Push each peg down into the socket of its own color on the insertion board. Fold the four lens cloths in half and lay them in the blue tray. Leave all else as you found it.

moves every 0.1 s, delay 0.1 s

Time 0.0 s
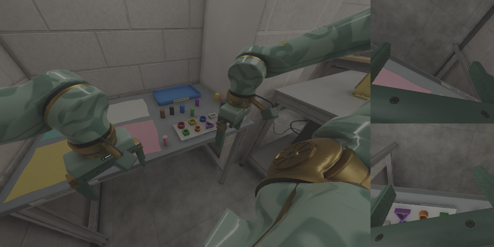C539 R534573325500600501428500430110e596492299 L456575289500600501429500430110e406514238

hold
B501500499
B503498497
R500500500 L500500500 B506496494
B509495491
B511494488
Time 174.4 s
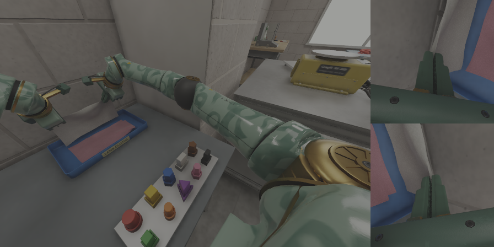C539 R403569380436573523440433543002e501537332 L376569344458573554561567457002e408528242

hold
hold
L501499500
R501499500
L502499500
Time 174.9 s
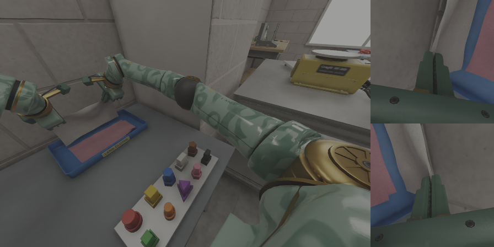C539 R403569380436573523439433543002e501537332 L376569344458573554561567457002e408528242

hold
hold
hold
hold
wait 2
R503501498 L502501498
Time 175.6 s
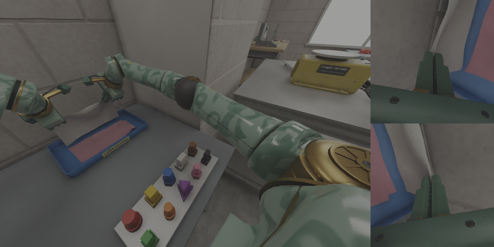C539 R403569380436573523439433543002e501537332 L377569344458573554561567457002e408528242

R506504496 L504504496
R508507495500501499500 L507507495499500500500
R509508494 L508508494
R510509493499500499500 L509509493499501499500
R511511492498500498500 L510511492498501498500
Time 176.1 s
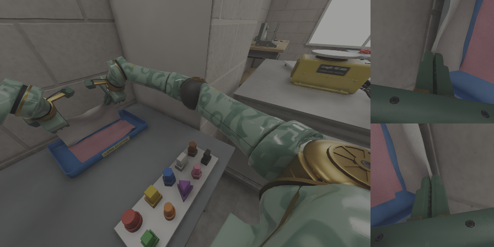C539 R405572378437574523439434544002e506539335 L379572342458573553560566456002e406528241

R511512492498500498500 L511512491498500497500
R512512492498500497500 L511511492498500497500
R512511491498500497500 L511511492498500497500
R511510491498500497500 L511511491498500498500
R511511492498500497500 L511512491498500498500
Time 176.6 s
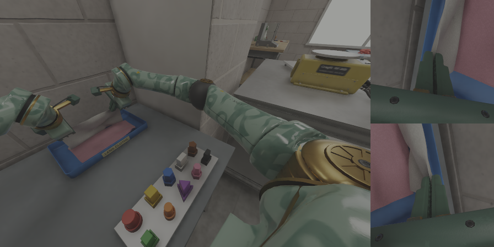C539 R411578374440577521437438546002e512542338 L385578338462577551563562454002e403528238

R511512492498500497500 L511512492498500497500
R511512492497499497500 L511512492498500496500
R511512492497500497500 L511511492498500497500
R511512492498500497500 L511511492497500497500
R511512492498500497500 L511512492497500496500
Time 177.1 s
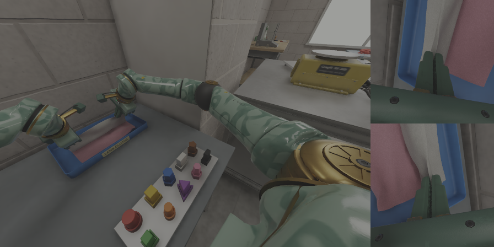C539 R417585370444581518433443549002e517544340 L390584334466580549566557452002e401530236

R511512492497500496500 L511512492497500496500
R511512492497500496500 L511512492497500496500
R511512492497500496500 L511512492497500496500
R511512492497500496500 L511512492497500496500
R510510492497500496500 L510510492498500497500
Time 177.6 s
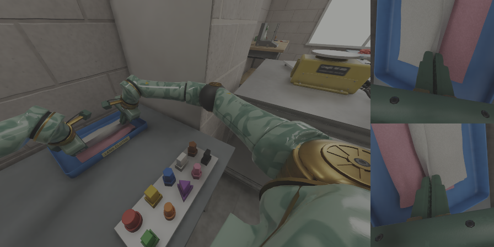C539 R423592366450585514430451551002e521546341 L396592330472586544570549449002e400532236

R508508493498500497500 L508508493498500497500
R507506495498500498500 L507506495498500497500
R505504496499500498500 L505505496
R503502498
hold
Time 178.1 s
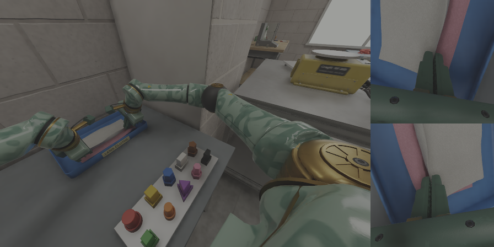C539 R426596363454588511428456553002e522546342 L400596327476588541572544447002e400534235

hold
hold
R500499500500500500518 L501499500500500500518
hold
hold
hold
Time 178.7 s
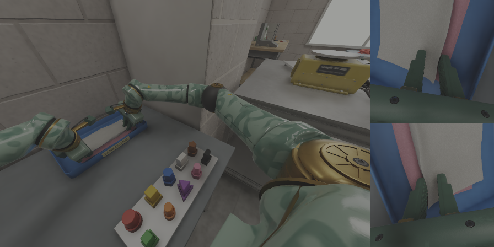C539 R426596363454588511428456553020e522546342 L400596327476588541572544447020e400534235

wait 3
R503491497499500500528 L502492497499500499528
R506483495499500499500 L505484495
R508476492498500498500 L507476493499501498500
R508475489497501498500 L507474491497502498500
R505477484496504498500 L501478489495504498500
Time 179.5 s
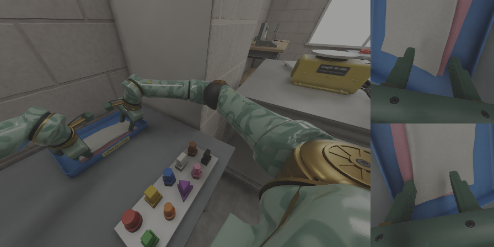C539 R429589361456589509427458554048e524541343 L402589325478589540573542446048e399528233

R502482477494507498500 L495483487494507497500
R498488471492509497500 L488488485493510497500
R496490469492511497500 L485491484491511498500
R496492468491512497500 L484492484491512498500
R497492467491512498500 L484492484491512498500
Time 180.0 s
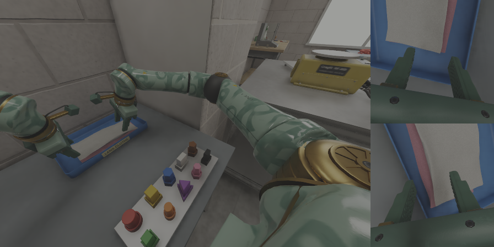C539 R429582349460591505434467567048e523538342 L398582318486594532566533432048e397524230

R496492467491512498500 L483493484491512498500
R496492468492512497500 L483493484491512498500
R496492468491512497500 L483492483491512498500
R496492467491511498500 L483492483491512498500
R496492467491511498500 L483492483491512498500
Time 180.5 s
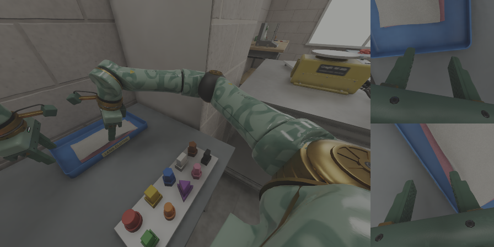C539 R426578332464593499450482585048e518536340 L389579310496598518550518415048e396522228

R496492468492512497500 L484492484491512498500
R496493472493511498500 L486493486492510499500
R496494476494509498500 L488494488493509499500
R498495482495506499500 L491495490495507499500
R498496486496504499500 L494496493497505499500
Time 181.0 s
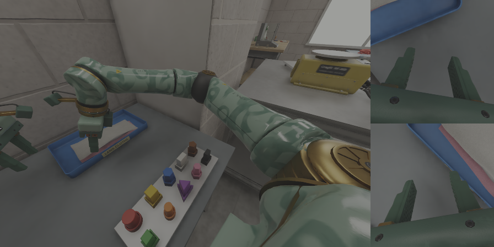C539 R423574316467594492469497595048e511535338 L380575302501600503531502405048e399520231

L497498496498502500500
hold
R501499500
R501499499
hold
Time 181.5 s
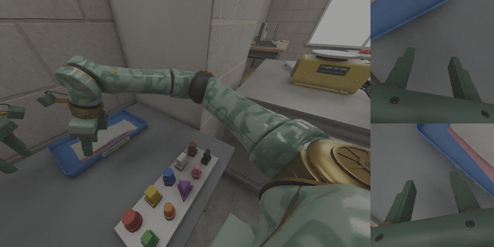C539 R423573313467594490472500596048e510535337 L379574301502600500528500404048e400520231

B497502506
B493505518
B488509531
B483512543
B479515553
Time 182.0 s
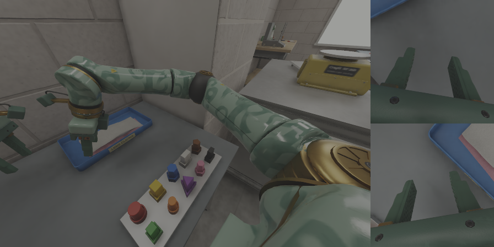C539 R423573313467594490471500596048e508535335 L379574300502600500528500404048e399519228

B475517563
B472519570
B469521575
B468521578
B468521578
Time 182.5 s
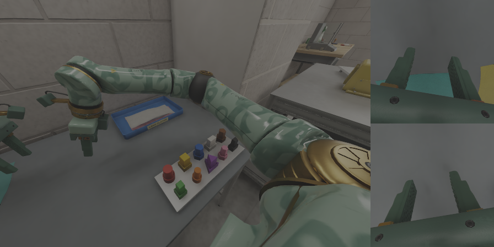C539 R423574313467594490471500596048e510535337 L379574300502600500528500404048e400519231

B470521576
B472520571
B474518564
B478515556
B482512545
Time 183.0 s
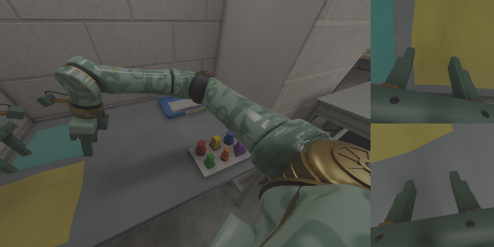C539 R423574313467594490471500596048e508535336 L379574301502600501528500404048e399520228

B487510533
B492506520
hold
hold
L501499501
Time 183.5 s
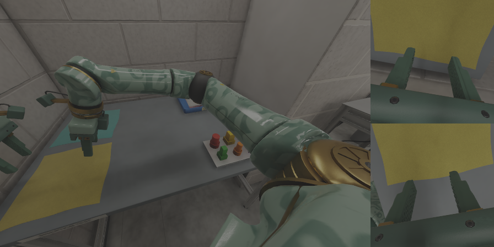C539 R423573313467594490471500596048e510535337 L379574301502600501528500404048e399520232

hold
hold
hold
R498505499 L499505499
R496511498 L496511497
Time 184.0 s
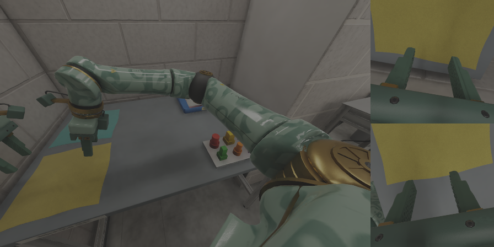C539 R423574313467594490471500596048e510536337 L379574301502600500528500404048e399520231

R494517498500499500500 L493517496500499500500
R492520498 L492520496
R491523497 L492522496500499500500
R491525497 L492524496
R492526497 L493526496500499500500
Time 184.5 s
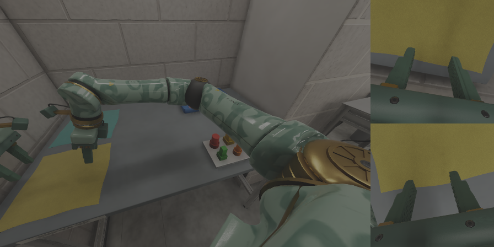C539 R419584312468594490470500596048e506542335 L375585299502600500529500404048e397526231

R495526498500499500500 L495526497
R498523499 L498523498
R500519500 L500520499
R500515500 L500515500
R500511499 L500510500
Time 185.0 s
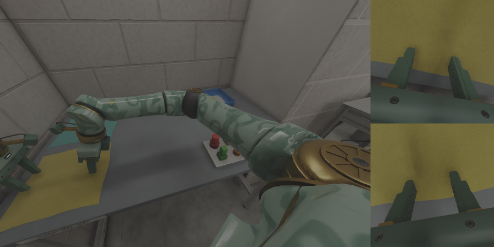C539 R417596312468594489469500595048e505547334 L373597298502600500530499405048e396532230

L501505500
R501501499
R501499500
hold
hold
hold
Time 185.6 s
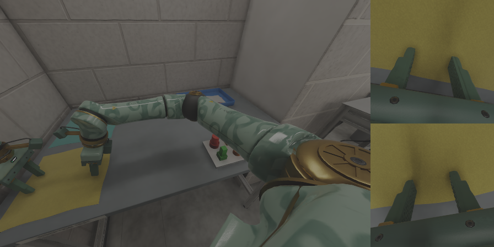C539 R417599312468594489470500595048e505549334 L373600298502600500530499405048e396534231

R500499499 L500499499
R499499499 L499499498
hold
R500499499
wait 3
R500501499 L501501500
R500502499 L501502500
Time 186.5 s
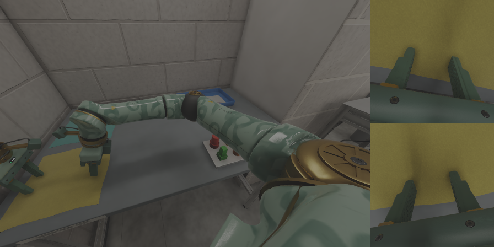C539 R417599312468594489470500595048e505549334 L373600298502600500530500405048e396534231

R500503499 L500503499
R499502500 L500502499
R499502500 L501502499
R499502499 L500503499
R500503499
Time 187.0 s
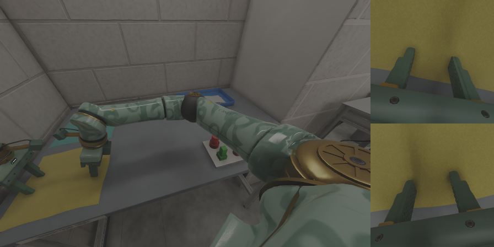C539 R416600312468594489470500595048e504550333 L373601298502600500530500405048e396534230

L500503499500500500500
R499503499500500500500
hold
hold
R500503499500500500497 L501503499499500500497
